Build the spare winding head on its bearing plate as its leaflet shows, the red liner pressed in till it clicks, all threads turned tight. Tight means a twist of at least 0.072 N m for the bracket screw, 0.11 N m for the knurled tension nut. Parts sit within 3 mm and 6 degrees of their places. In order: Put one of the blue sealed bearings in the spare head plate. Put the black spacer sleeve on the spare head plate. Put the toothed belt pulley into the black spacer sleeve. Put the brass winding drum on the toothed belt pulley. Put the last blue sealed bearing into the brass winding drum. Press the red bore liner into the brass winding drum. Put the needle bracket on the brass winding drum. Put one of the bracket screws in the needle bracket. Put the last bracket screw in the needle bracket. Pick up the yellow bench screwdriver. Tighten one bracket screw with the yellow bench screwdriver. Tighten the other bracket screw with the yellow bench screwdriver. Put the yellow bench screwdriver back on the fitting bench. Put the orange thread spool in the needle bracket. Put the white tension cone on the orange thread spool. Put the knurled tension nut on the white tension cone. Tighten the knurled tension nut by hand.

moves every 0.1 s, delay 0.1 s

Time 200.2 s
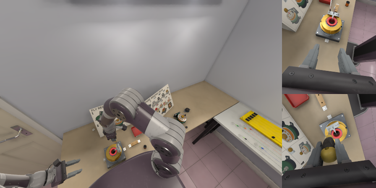C544 R453672319500600500539500408032e488558299 L402685281555572542556506417050e391577250

R501500502501441500500
R500500502501445500500
R500501501501465500500
R501502500501486501500
R502503499
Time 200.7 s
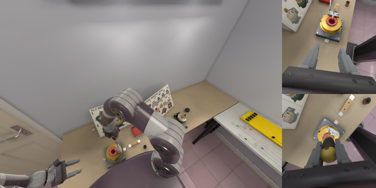C544 R452673320500600500595500469032e488558300 L402685281555572542556506417050e391577250

R502503499500500500500
R502503499
R502503499500504499500
R503502498499524499500
R504502497499546500500
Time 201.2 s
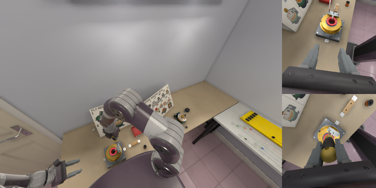C544 R452674320499600501593501464032e487559300 L402685281555572542556506417050e391577250

R504502497499557500500
R503502496498559500500
R503502496498560500500
R502502496498560500500
R501502496497560500500
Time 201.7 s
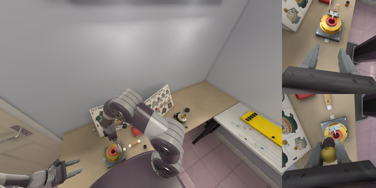C544 R453674319499600502518502402032e487558299 L402685281555572542556506417050e391577250

R500502496497560500500
R500502496498560500500
R499502496498560501500
R499502497498560501500
R499502498497560501500
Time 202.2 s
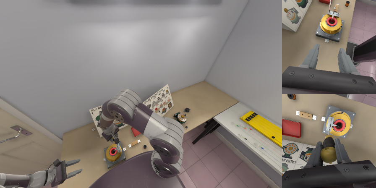C544 R452674318500600502422502438032e486559299 L402685281555572542556506417050e391577250

R499502499497560502500
R498502500498560502500
R498502500498560501500
R498502501498560501500
R500502502499560502500
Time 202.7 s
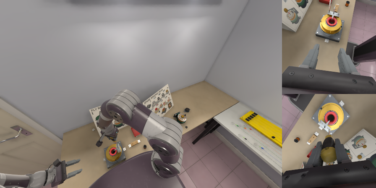C544 R450674318501600501408501539032e485559299 L402685281555572542556506417050e390577250

R500502502499560502500
R501502502499560502500
R501502502499560501500
R502502503499560501500
R502502502500556501500
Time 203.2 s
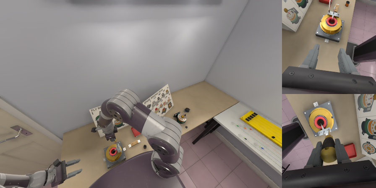C544 R450674320500600500491500600032e485560300 L402684281555572542556506417050e390577250

R502502501500537501500
hold
R502502500500503500500
hold
hold
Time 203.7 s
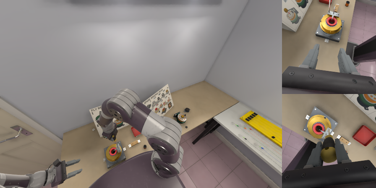C544 R450674320500600500533500594032e485559300 L402685281555572542556506417050e391577250

R502497500
R502492500500495500500
R501492499500476500500
R500496497500455500500
R500499497501445500500
R500499497501442500500
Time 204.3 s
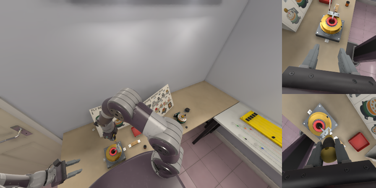C544 R450672319500600500490500599032e486558299 L402684281555572542556506417050e391577250

R501499496500441500500
R502499496500441500500
R503499497500441500500
R504499497500441500500
R504499498501441500500
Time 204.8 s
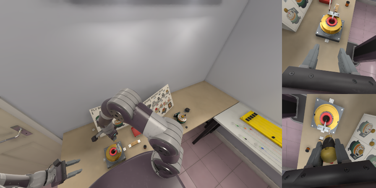C544 R450672318500600500408500539032e487558299 L402684281555572542556506417050e391577250

R504500499501441500500
R505500499501441500500
R505500499500441499500
R505499500501441499500
R504499501501441500500
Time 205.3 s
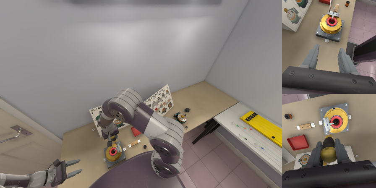C544 R452672318500600500422500437032e487557299 L402684281555572542556506417050e391577250

R504499502501441500500
R504499502501440500500
R503499502501441500500
R502500503501441500500
R501500503501441499500
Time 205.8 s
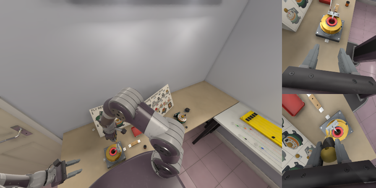C544 R453672319500600500518500402032e488557299 L402684281555572542556506417050e391577250

R501499503501440500500
R500499502501440500500
R500499502501445500500
R501501501501465500500
R501502500500487500500
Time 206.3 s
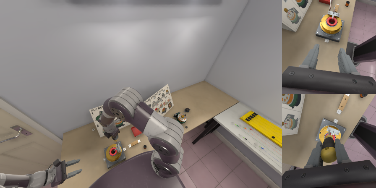C544 R452672320500600500594500465032e487558300 L402685281555572542556506417050e391577250

R501503499
R501503500
R502504500500500501500
R502504499500504501500
R502504498500522501500
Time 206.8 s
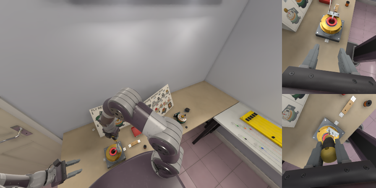C544 R452673321500600500595500469032e487558301 L402685281555572542556506417050e390577250

R502505498499542501500
R502505498499553501500
R502505497499555501500
R502505497499555501500
R501505497499556501500
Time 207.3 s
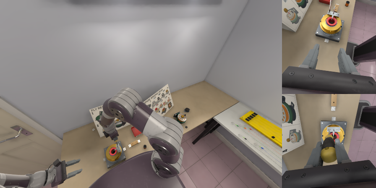C544 R452673319500600501545501411032e487558300 L401685281555572542556506417050e390577250

R501505497499556501500
R500505497499556501500
R500505498499555501500
R500505498499552501500
R500505499499534500500
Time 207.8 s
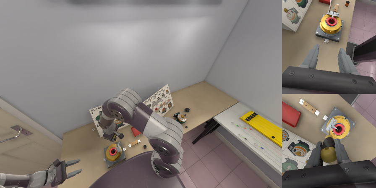C544 R452673318500600501450501413032e486558299 L402684281555572542556506417050e390577250

R501505500499513500500
hold
hold
R502504499
R502503499
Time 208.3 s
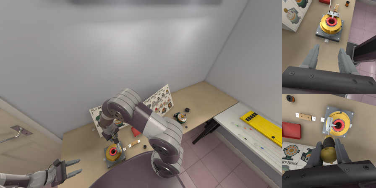C544 R452673318500600501434500425032e486558299 L402684281555572542556506417050e390577250

R502501500
R502499500
R501497500
R501495500
R501494500
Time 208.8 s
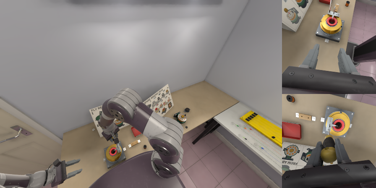C544 R452673318500600500434500425032e487557299 L402684281555572542556506417050e391577250

R501494500
R501495500
hold
hold
hold
